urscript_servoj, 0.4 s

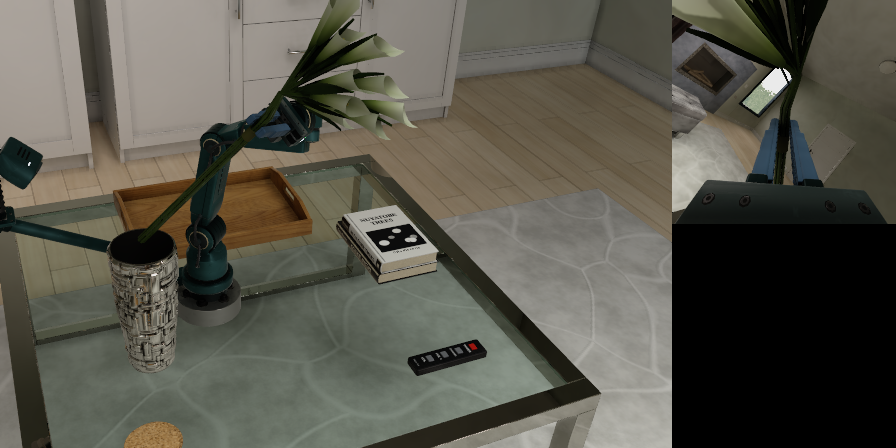R joints -48 3 81 -110 92 -138, 289 16 590, 66 -67 33, -69 -38 61, 15. Camera 1372 -362 1146, -76 37 -54, 40 91 6
servoj([-0.8431, 0.0473, 1.4084, -1.9115, 1.5972, -2.4016])
rq_move(207)

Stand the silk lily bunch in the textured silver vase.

servoj([-0.8057, 0.0281, 1.4849, -1.9071, 1.6461, -2.3075])
rq_move(254)
